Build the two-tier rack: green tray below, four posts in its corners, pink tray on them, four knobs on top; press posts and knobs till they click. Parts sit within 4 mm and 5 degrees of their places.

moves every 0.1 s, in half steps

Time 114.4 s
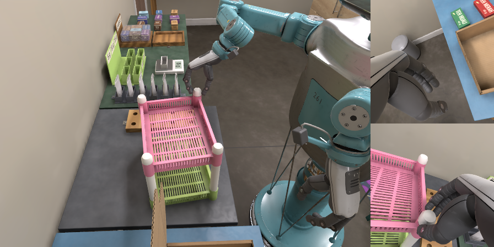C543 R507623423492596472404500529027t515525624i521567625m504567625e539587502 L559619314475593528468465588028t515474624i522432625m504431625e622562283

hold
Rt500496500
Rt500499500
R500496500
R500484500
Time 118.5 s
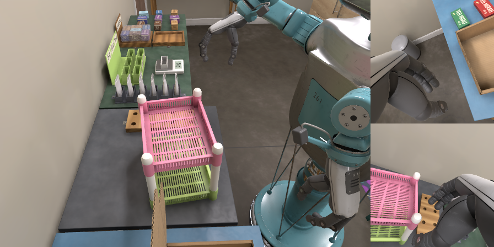C543 R521594422492596472404500529060t515509624i522584625m504585626e543565499 L559619314475593528468465588028t515474624i522432625m504431625e622562283

hold
hold
hold
hold
hold
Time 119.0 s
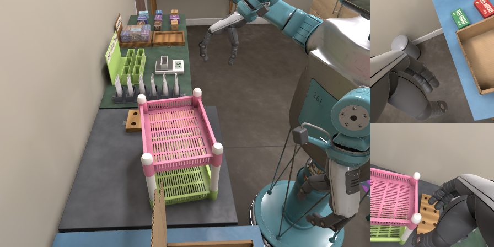C543 R521594422492596472404500529060t515509624i522584625m504585626e543565499 L559619314475593528468465588028t515474624i522432625m504431625e622562283

done
